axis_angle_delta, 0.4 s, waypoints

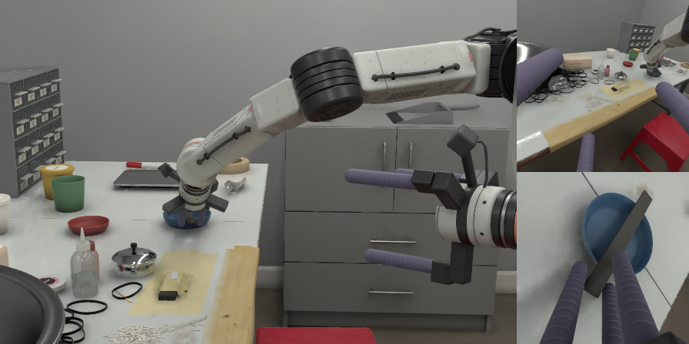R 515 -726 36, -16 -69 -71, -16 -69 71, 34. L 574 107 298, 42 -90 -7, -84 -42 34, 116. Camera 1077 820 544, -42 -88 -24, -90 43 0

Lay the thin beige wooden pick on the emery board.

right position: 0.1 0.5 1.9
left position: 0.0 0.0 0.0; rotation: 0.19 -0.98 0.05 0.1
